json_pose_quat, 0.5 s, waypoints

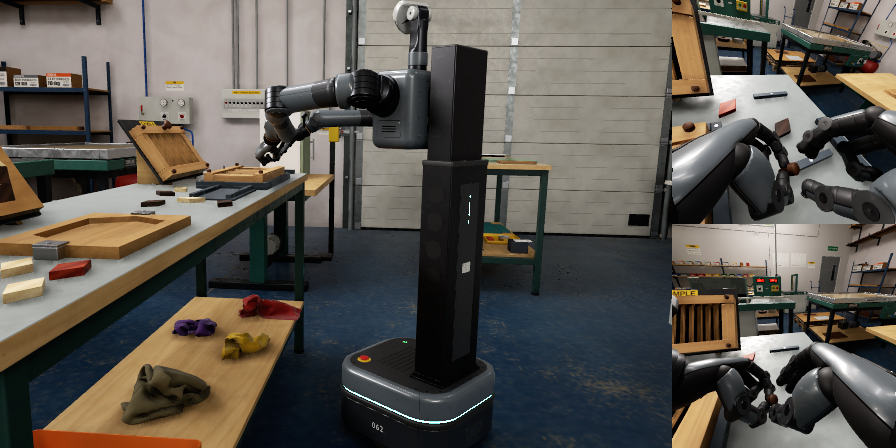R 757 4 953, -4 60 -80, 98 18 8, 26, tips 17 26 124, 25 68 125, 6 68 125, -13 40 67. L 758 30 912, 18 -69 -71, -84 -48 25, 0, tips 16 -34 108, 24 -51 109, 6 -44 68, -13 -41 60. Base. Camera -1088 1546 1051, 69 -71 -17, -72 -70 2
{"right": {"position": [0.757, 0.004, 0.953], "rotation": [0.218, -0.598, -0.735, -0.234], "gripper": 0.026, "thumb": [0.017, 0.026, 0.124], "index": [0.025, 0.068, 0.125], "middle": [0.006, 0.068, 0.125], "ring": [-0.013, 0.040, 0.067]}, "left": {"position": [0.758, 0.030, 0.912], "rotation": [0.286, 0.820, -0.424, 0.256], "gripper": 0.000, "thumb": [0.016, -0.034, 0.108], "index": [0.024, -0.051, 0.109], "middle": [0.006, -0.044, 0.068], "ring": [-0.013, -0.041, 0.060]}, "base": [0.000, 0.000, 0.000]}

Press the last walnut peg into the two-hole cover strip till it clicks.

{"right": {"position": [0.756, 0.011, 0.944], "rotation": [0.219, -0.595, -0.737, -0.233], "thumb": [0.017, 0.025, 0.124]}, "left": {"thumb": [0.017, -0.037, 0.106], "index": [0.024, -0.048, 0.107], "middle": [0.006, -0.044, 0.067], "ring": [-0.013, -0.042, 0.060]}}
